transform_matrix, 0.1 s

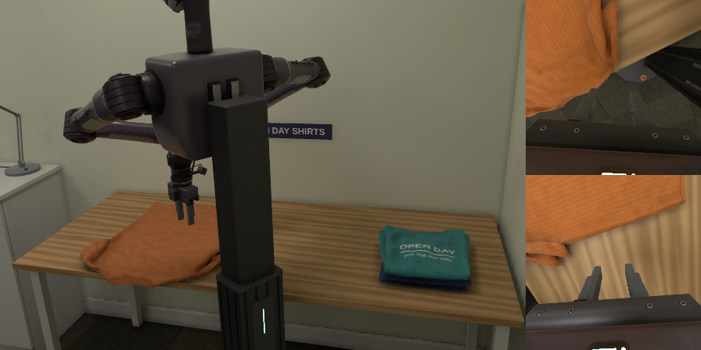R 345 -328 230, 8 3 -100, 38 -92 0, 36. L 206 12 230, 0 0 -100, -100 -5 0, 49. Base. Camera -1221 793 938, 74 -58 -33, -63 -78 -5
right matrix: 0.920 0.384 0.079 0.345 0.383 -0.923 0.029 -0.328 0.085 0.004 -0.996 0.230; gripper: 0.036
left matrix: 0.053 -0.999 0.002 0.206 -0.999 -0.053 0.001 0.012 -0.001 -0.002 -1.000 0.230; gripper: 0.049
base: 0.000 0.000 0.000

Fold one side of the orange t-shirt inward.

right matrix: 0.967 0.235 0.101 0.365 0.235 -0.972 0.017 -0.343 0.102 0.008 -0.995 0.237
left matrix: 0.055 -0.998 0.001 0.209 -0.998 -0.055 0.000 -0.006 0.000 -0.001 -1.000 0.238
